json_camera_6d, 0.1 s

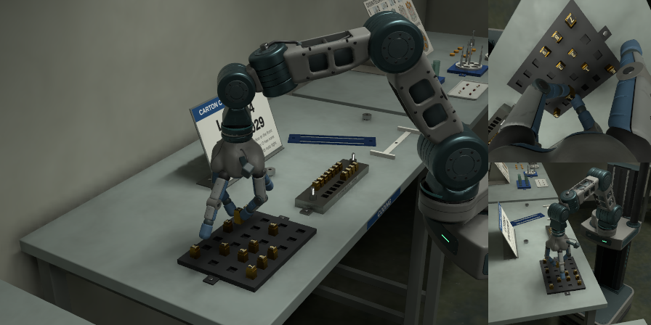R -10 96 1267, 2 90 43, -83 -22 50, 9, tips 0 -13 155, 113 0 147, 0 15 157, -113 0 147. Base. Camera 1604, -3 -91 -42
{"arm": {"position": [-0.010, 0.096, 1.267], "rotation": [-0.551, 0.364, -0.751, -0.834, -0.221, 0.505], "gripper": 0.009, "thumb": [0.000, -0.013, 0.155], "index": [0.113, 0.000, 0.147], "middle": [0.000, 0.015, 0.157], "ring": [-0.113, 0.000, 0.147]}, "base": [0.000, 0.000, 0.000]}

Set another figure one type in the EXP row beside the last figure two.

{"arm": {"position": [0.026, 0.070, 1.294], "rotation": [-0.551, 0.383, -0.742, -0.835, -0.238, 0.497], "gripper": 0.000, "thumb": [0.000, 0.012, 0.138], "index": [0.106, 0.000, 0.152], "middle": [0.000, -0.026, 0.123], "ring": [-0.106, 0.000, 0.152]}, "base": [0.000, 0.000, 0.000]}
